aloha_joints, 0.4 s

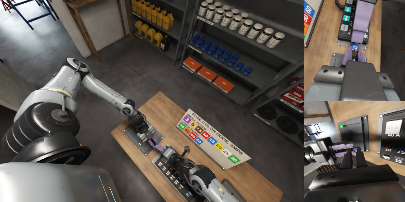R joints 69 18 -119 102 -16 -7 -32, 292 118 139, -13 69 -71, 14 -70 -70, 17. L joints 28 68 -83 116 -19 -2 31, 283 158 113, 14 -70 -70, -98 -19 0, 18. Torso joints 738. Base. Camera 196 55 893, 26 40 -88, 84 -55 0
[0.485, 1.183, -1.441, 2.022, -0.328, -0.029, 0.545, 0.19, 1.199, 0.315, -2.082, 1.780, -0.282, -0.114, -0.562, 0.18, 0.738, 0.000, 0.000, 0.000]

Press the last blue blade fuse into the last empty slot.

[0.485, 1.183, -1.441, 2.022, -0.329, -0.029, 0.545, 0.09, 1.168, 0.273, -2.081, 1.728, -0.274, -0.114, -0.569, 0.18, 0.738, 0.000, 0.000, 0.000]
